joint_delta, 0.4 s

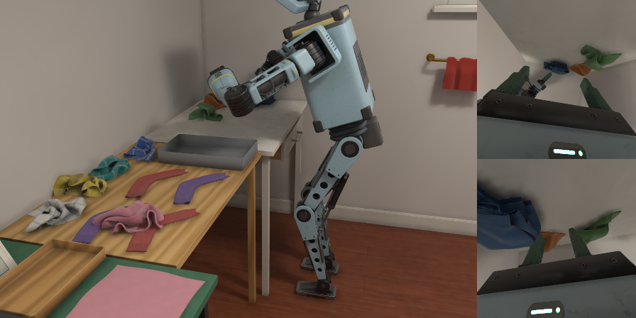R joints 60 85 -62 125 48 -49 49, 452 -399 908, 57 5 -82, -8 100 0, 48. L joints 75 40 -65 110 93 -52 -34, 446 18 973, 2 -81 -59, 100 2 1, 101. Torso joints 461. Base. Camera -235 2115 1489, 28 -89 -36, -96 -29 -2

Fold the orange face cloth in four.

R592328529317634336326501 L500500500500501500499500 B500500500
